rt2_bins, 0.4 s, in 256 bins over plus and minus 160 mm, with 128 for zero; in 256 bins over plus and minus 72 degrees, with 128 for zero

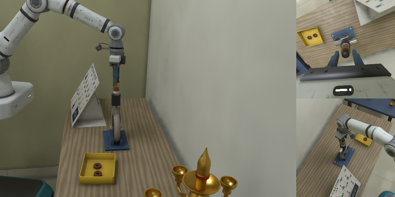R 672 -5 337, 1 0 -100, 0 100 0, 43. Camera 893 -1371 767, -4 93 -36, 100 7 6

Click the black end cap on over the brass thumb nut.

0 128 128 138 128 128 128 154
